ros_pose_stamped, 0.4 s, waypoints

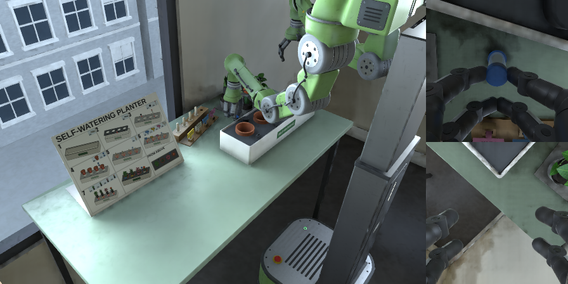R 489 -348 1035, 0 -1 -100, 71 71 -1, 77, tips 18 -46 147, 18 47 147, -18 47 147, -18 -47 147. L 530 35 866, 1 0 -100, -25 97 0, 15, tips 18 15 146, 18 -16 146, -18 -4 145, -18 5 145. Base. Camera -309 1069 1744, 54 -58 -61, -73 -68 0
right_pose: {position: {x: 0.4891, y: -0.3483, z: 1.0345}, orientation: {x: 0.383, y: 0.924, z: -0.003, w: 0.000}}
right_gripper: {position: 0.0775}
right_thumb: {thumb_x: 0.0182, thumb_y: -0.0464, thumb_z: 0.1466}
right_index: {index_x: 0.0184, index_y: 0.0471, index_z: 0.1471}
right_middle: {middle_x: -0.0184, middle_y: 0.0467, middle_z: 0.1466}
right_ring: {ring_x: -0.0184, ring_y: -0.0466, ring_z: 0.1465}
left_pose: {position: {x: 0.5304, y: 0.0353, z: 0.8665}, orientation: {x: -0.127, y: 0.992, z: 0.000, w: 0.004}}
left_gripper: {position: 0.0151}
left_thumb: {thumb_x: 0.0182, thumb_y: 0.0149, thumb_z: 0.1456}
left_index: {index_x: 0.0184, index_y: -0.0162, index_z: 0.1458}
left_middle: {middle_x: -0.0184, middle_y: -0.0042, middle_z: 0.1453}
left_ring: {ring_x: -0.0184, ring_y: 0.0050, ring_z: 0.1451}
base: {forward: 0.0000, left: 0.0000, turn_left: 0.000}

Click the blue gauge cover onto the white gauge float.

right_pose: {position: {x: 0.4889, y: -0.3483, z: 1.0346}, orientation: {x: 0.383, y: 0.924, z: -0.003, w: 0.000}}
right_gripper: {position: 0.0770}
right_thumb: {thumb_x: 0.0180, thumb_y: -0.0466, thumb_z: 0.1466}
right_index: {index_x: 0.0184, index_y: 0.0467, index_z: 0.1471}
right_middle: {middle_x: -0.0184, middle_y: 0.0472, middle_z: 0.1465}
right_ring: {ring_x: -0.0184, ring_y: -0.0463, ring_z: 0.1465}
left_pose: {position: {x: 0.5151, y: -0.0159, z: 0.9815}, orientation: {x: -0.131, y: 0.991, z: 0.000, w: 0.001}}
left_gripper: {position: 0.0002}
left_thumb: {thumb_x: 0.0183, thumb_y: -0.0128, thumb_z: 0.1299}
left_index: {index_x: 0.0184, index_y: 0.0242, index_z: 0.1211}
left_middle: {middle_x: -0.0184, middle_y: 0.0324, middle_z: 0.1175}
left_ring: {ring_x: -0.0184, ring_y: -0.0312, ring_z: 0.1179}
base: {forward: 0.0001, left: 0.0000, turn_left: 0.000}
